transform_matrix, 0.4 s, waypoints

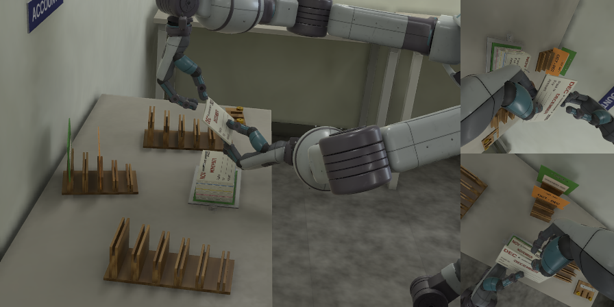R 821 -53 246, -67 0 -74, 74 1 -67, 12, tips 20 41 152, 35 73 154, 4 74 154. L 731 -50 172, 70 -59 40, -58 -12 81, 0, tips 21 -48 152, 29 -66 154, 6 -66 154. Base. Camera 710 1671 907, 1 -91 -42, -100 -5 8
right matrix: -0.005 0.741 -0.671 0.821 1.000 0.006 -0.001 -0.053 0.004 -0.671 -0.741 0.246; gripper: 0.012; thumb: 0.020 0.041 0.152; index: 0.035 0.073 0.154; middle: 0.004 0.074 0.154
left matrix: 0.430 -0.576 0.695 0.731 0.794 -0.125 -0.594 -0.050 0.429 0.808 0.404 0.172; gripper: 0.000; thumb: 0.021 -0.048 0.152; index: 0.029 -0.066 0.154; middle: 0.006 -0.066 0.154
base: 0.000 0.000 0.000

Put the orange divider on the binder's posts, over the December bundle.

right matrix: -0.079 0.946 -0.316 0.916 0.997 0.082 -0.004 -0.036 0.022 -0.315 -0.949 0.223; gripper: 0.015; thumb: 0.021 0.040 0.153; index: 0.035 0.076 0.154; middle: 0.009 0.076 0.155
left matrix: 0.566 -0.190 0.802 0.724 0.802 -0.098 -0.589 -0.052 0.190 0.977 0.097 0.148; thumb: 0.026 -0.081 0.137; index: 0.029 -0.041 0.142; middle: 0.007 -0.055 0.148
